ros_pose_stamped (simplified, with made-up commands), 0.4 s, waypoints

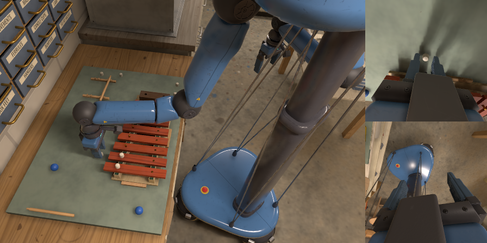R 195 -223 127, 0 0 -100, -7 -100 0, 94. L 284 578 47, 0 0 -100, 70 -71 0, 30. Base. Camera -307 695 930, 46 -41 -79, -62 -79 4
right_pose: {position: {x: 0.1951, y: -0.2234, z: 0.1266}, orientation: {x: 0.999, y: -0.036, z: 0.001, w: 0.001}}
right_gripper: {position: 0.0940}
left_pose: {position: {x: 0.2837, y: 0.5779, z: 0.0474}, orientation: {x: 0.925, y: 0.380, z: -0.001, w: 0.001}}
left_gripper: {position: 0.0296}
base: {forward: 0.0000, left: 0.0000, turn_left: 0.000}

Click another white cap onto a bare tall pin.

right_pose: {position: {x: 0.1951, y: -0.2232, z: 0.1266}, orientation: {x: 0.999, y: -0.036, z: 0.001, w: 0.001}}
left_pose: {position: {x: 0.2839, y: 0.5783, z: 0.0331}, orientation: {x: 0.925, y: 0.380, z: 0.000, w: 0.001}}
base: {forward: -0.0001, left: 0.0001, turn_left: 0.000}
